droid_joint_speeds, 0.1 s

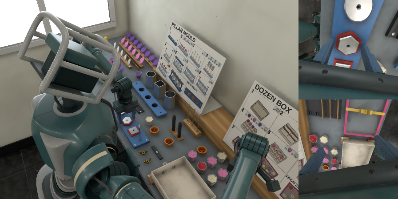R joints 137 74 -127 108 -76 95 -79, 395 -387 232, 0 0 -100, -94 -34 0, 110. L joints 96 64 -120 136 -106 72 -15, 297 234 38, 0 1 -100, 100 0 0, 62. Torso joints 366. Base. Camera -45 -651 992, 35 66 -66, 88 -48 -1

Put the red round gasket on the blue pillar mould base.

[0.03, -0.02, 0.02, -0.03, 0.03, 0.04, -0.01, 0.00, 0.58, 0.22, 0.16, 0.16, 0.58, 0.41, -0.03, 0.44, -0.021, 0.000, 0.000, 0.00]
